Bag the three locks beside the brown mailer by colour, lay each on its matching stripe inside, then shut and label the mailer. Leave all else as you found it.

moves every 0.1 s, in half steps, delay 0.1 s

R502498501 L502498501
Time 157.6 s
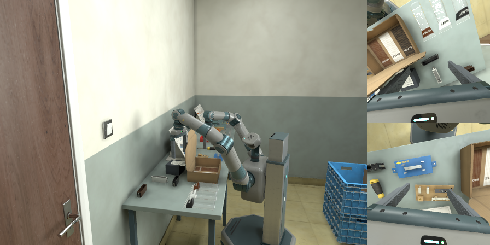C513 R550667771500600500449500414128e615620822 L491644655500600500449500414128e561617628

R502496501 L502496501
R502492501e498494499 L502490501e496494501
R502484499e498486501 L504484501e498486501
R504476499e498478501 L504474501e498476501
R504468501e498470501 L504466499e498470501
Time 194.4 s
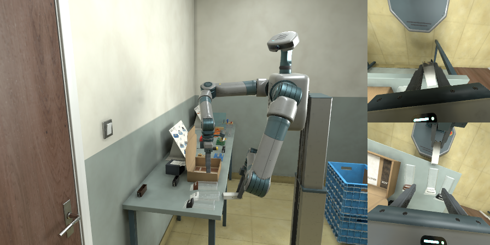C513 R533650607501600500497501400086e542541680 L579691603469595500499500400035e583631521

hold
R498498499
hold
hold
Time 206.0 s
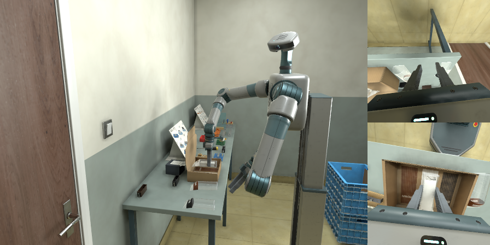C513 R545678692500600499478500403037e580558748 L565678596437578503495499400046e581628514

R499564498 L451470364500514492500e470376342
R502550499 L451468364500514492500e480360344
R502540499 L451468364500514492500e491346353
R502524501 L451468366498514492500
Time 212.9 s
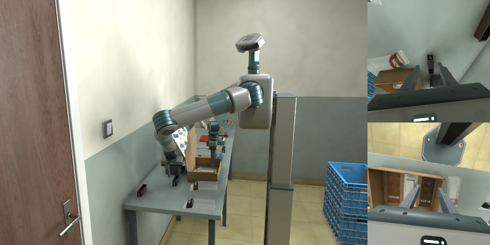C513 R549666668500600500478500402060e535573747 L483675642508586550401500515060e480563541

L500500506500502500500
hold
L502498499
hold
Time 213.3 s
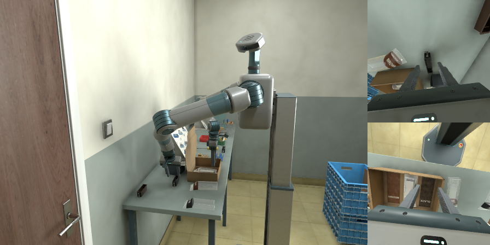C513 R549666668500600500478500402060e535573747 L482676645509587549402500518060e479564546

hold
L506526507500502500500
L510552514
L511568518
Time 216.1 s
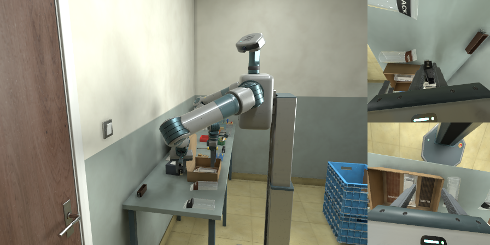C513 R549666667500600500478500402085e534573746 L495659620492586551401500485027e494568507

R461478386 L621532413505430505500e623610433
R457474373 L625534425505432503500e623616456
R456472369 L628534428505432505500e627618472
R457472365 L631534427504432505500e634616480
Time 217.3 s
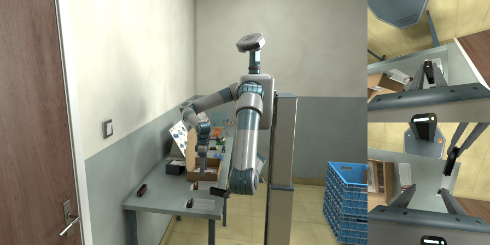C513 R527654603501600500478500402085e508574684 L559677577445581519468500405027e561614489

R466478397 L544578478496486485500e514508507
R477484432 L515564494496494485500
R488490464 L502540501
hold
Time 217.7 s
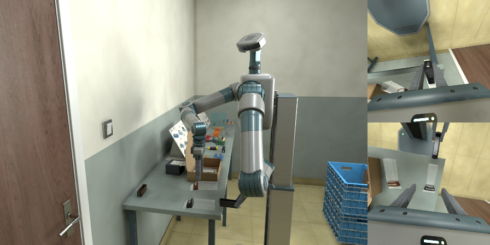C513 R520651584501600500479500402085e507571667 L569688572449585511479500402027e568616490

hold
R502498501501500502500
hold
L502498499
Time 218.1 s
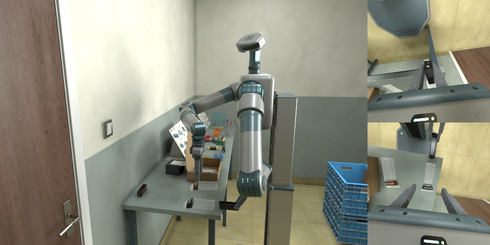C513 R519650582500600500479500402085e507571666 L569691572451587510479500402027e567616490

L498498501
L486498502
L472496503
L460496507
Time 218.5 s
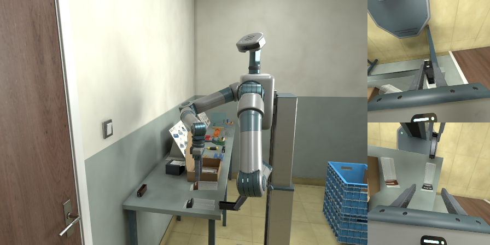C513 R519650582500600500479500402085e507571665 L569691572451587510479500402027e567616490

L451496509
L444498513e459492503
L438498515e454492504
L432498516
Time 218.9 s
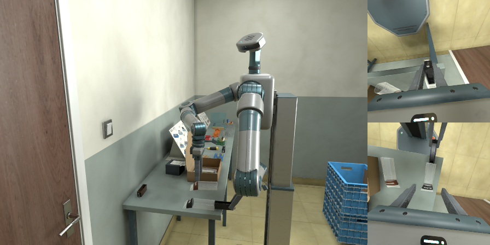C513 R519650582500600500479500402085e507571665 L561690573451587510479500402027e562615490

L430498517
L432498516
L440498514
L461496510
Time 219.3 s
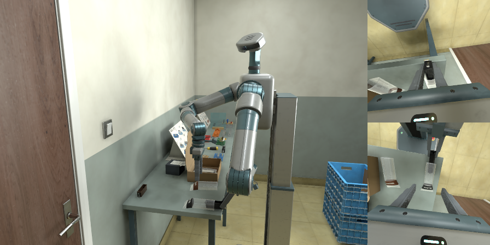C513 R519650582500600500479500402085e507571665 L549691575451587510479500402027e555614491

L481498505500500500511
hold
hold
hold
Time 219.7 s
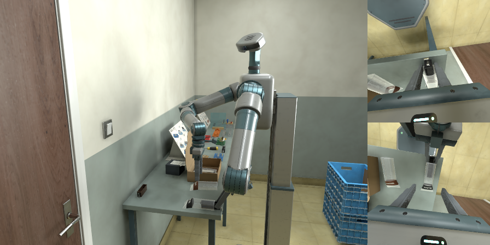C513 R519650582500600500479500402085e507571665 L544691577451587510479500402038e553613491

L504498501501500502500
L518500497503500510500e512504499
R504506501 L536502494502500516500
R514536498 L553502490504500524500
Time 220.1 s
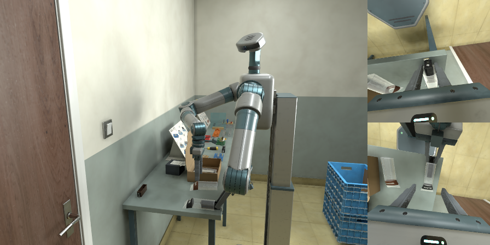C513 R519650582500600500479500402085e507571665 L545691576449585511479500402038e553613491

R524572496 L559500490505500526500
R535614492 L559500490505500526500
R539634491e538578479 L550500493506500521462
R538628494e538572479 L532500495504500514500
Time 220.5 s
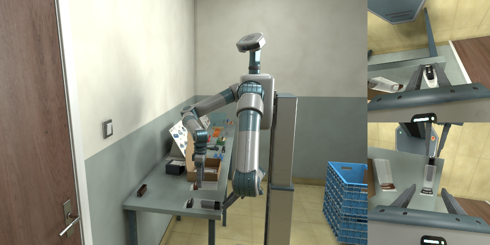C513 R523663581500600500479501402085e510577664 L554691574438577513479500402038e562616491

R529602494
R518562497
hold
L502498501
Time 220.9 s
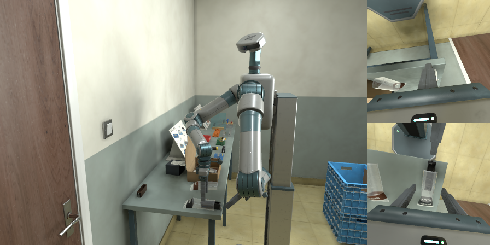C513 R527679580500600501479501402085e515588661 L557691574435575514479500402000e566617491

hold
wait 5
R503498503
R502498506
hold
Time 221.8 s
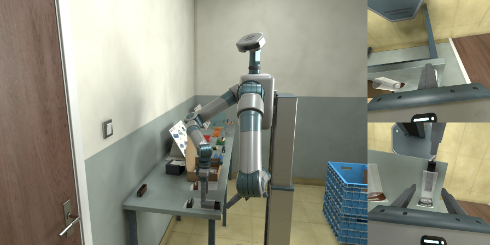C513 R527680580500600500479500402085e516588661 L557691574435575514479500402000e566617491

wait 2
R502498501
hold
R502502501
R504528499 L499500502
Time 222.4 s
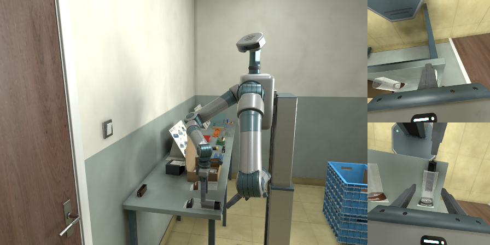C513 R527679581500600500479500402085e516588661 L557691574435575514479500402000e566617491

R504558499e528546497 L495502505
R504578499e543566497
R504580499498500501460 L495502505
R502556501498500501460 L487500506
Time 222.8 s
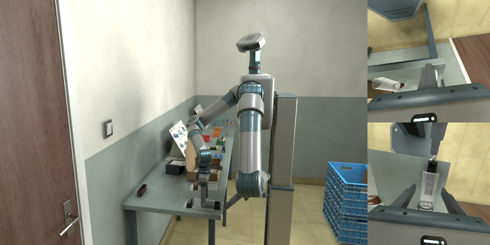C513 R527689580500600500479501402085e519594661 L556692574435575514479500402000e566617492

R502530501498500501460 L475500507e478500504
L465498508e472498503
R502500501500500500497 L461498509
L459498509
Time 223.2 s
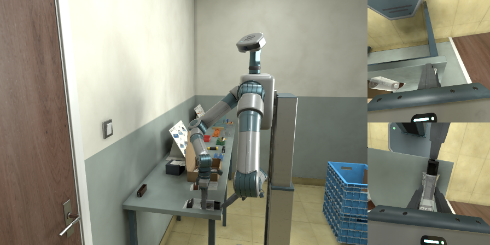C513 R527694580500600500479500402034e523599661 L552692575435575514479500402000e564617492

R502498501 L459498511
L461498510
L461498510
L463498510
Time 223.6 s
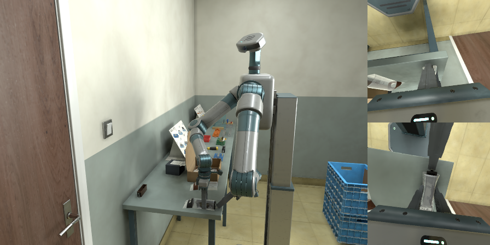C513 R527694580500600500479500402034e523599661 L545692577435575514479500402000e560617492

R502498501500500500503 L467498509e476496504
L479498506e480496503
R502498501501500502490 L495498504
R502498501501500502490 L526494497
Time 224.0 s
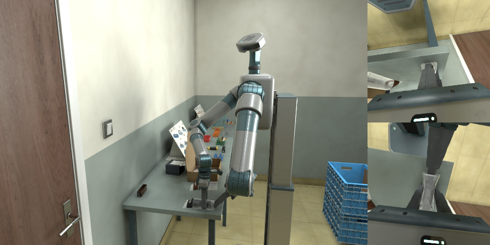C513 R527694580501600500479500402037e523599661 L540692578435575514479500402000e556616493

R502498501500500500490 L555486489
R501500502500500500490 L579468485e538500488
R501496502500500500490 L585450483499500498500
R501468502 L573438486499500496500
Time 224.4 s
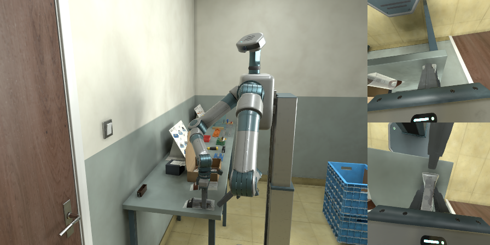C513 R527694580500600500479500402029e523599661 L548689576435575514479500402000e560616492

R501434502 L555438489498500494500
R503396503e466452511 L534456495
R505378509e459440515 L516476498
R508378535e458440536
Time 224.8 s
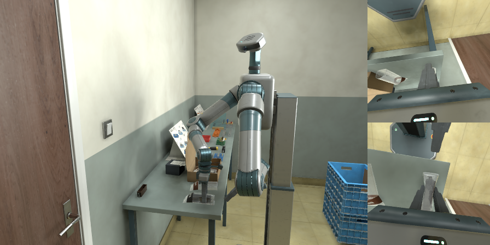C513 R527683580500600500479500402029e520596662 L557680574438577514479501402000e565615489

R514394567e462448564
R519430609e472464601 L502498501
R524462641e485478628
R527488659e498486646
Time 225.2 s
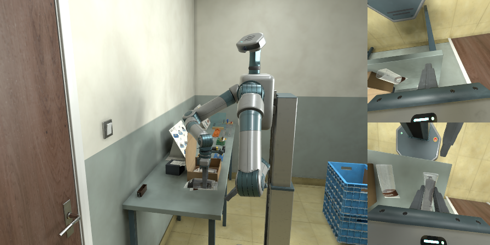C513 R529667591500600500479500402028e514587671 L557680574437577514479500402000e565615489

R531498666e508488653
R531502666e517486655
R531500666502502499500e527482659
R528500664e537478660
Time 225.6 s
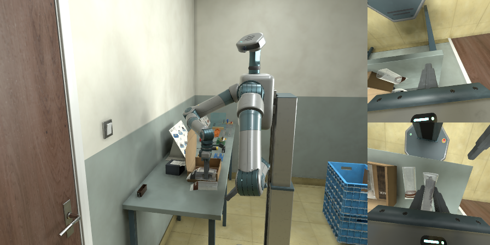C513 R534667618500600499479499402029e514585696 L557680574437577514479500402000e565615489

R530500664e548472661
R528500664e558466660
R530500664e570460659
R529500660e579454655
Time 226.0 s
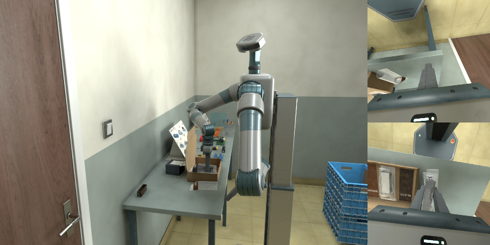C513 R538667645500600500478500402029e522581723 L557680574437577514479500402000e565615489

R526504648e584454641
R514518612e569468601
R503532572e547488558
R497528534
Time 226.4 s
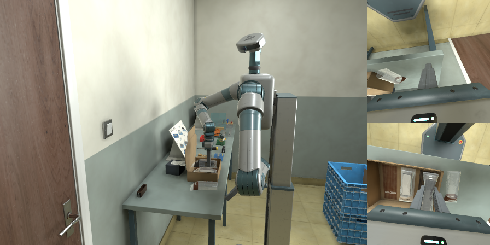C513 R542669668500600500478500402028e535574746 L557680574437577514479500402000e565615489

R495516514
hold
hold
hold
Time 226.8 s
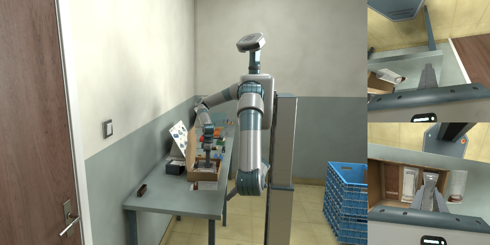C513 R541672671500600500478500402029e538574749 L557680574437577514479500402000e565615489

hold
hold
R504500499
R503500497
hold
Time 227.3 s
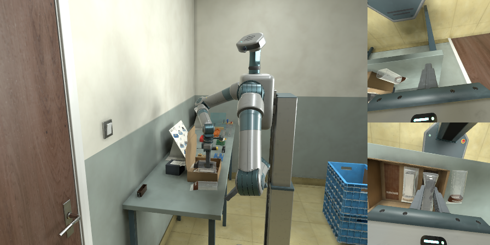C513 R541672671500600500478500402029e538574749 L557680574437577514479500402000e565615489

hold
hold
R496522501 L477490523498510501540
R492546502 L450480547496522499540e446500515
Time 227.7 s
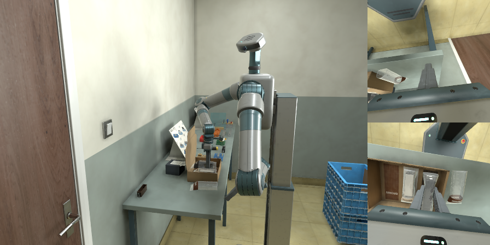C513 R541672670500600500478500402029e538574749 L557680574437577514479500402000e565615489

R492572502 L417468574496534499539e413496522
R492582502 L399462592495544497500e388488529
R497578503 L387458601495548497500e374478532
R499566502 L384456606495550497500e365470537
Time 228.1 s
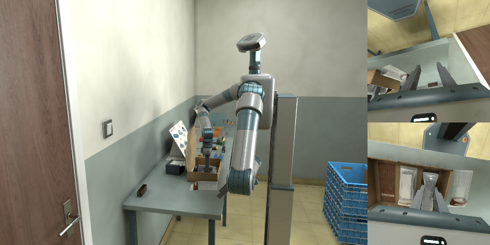C513 R540682670500600500478500402028e539579747 L546676584441578521464498407054e554614492

R502550501 L384454606495552497500e360458542
R502538499 L386454606495552497500e357448545
R502524499 L385454604495552497500e358434549
R502512499498500501532 L385454604495552497500e360422550
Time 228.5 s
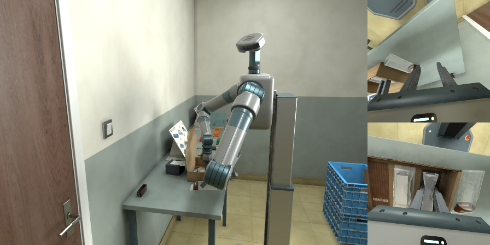C513 R539692671500600500478500402029e540585745 L527669601450579535439496421054e532609499

L380456599495552497500e365408551
R502498501 L378458593493552498500e371398550
R504472501 L369462575493552498500e382382538
R504442499 L362468556493554498500e396370530
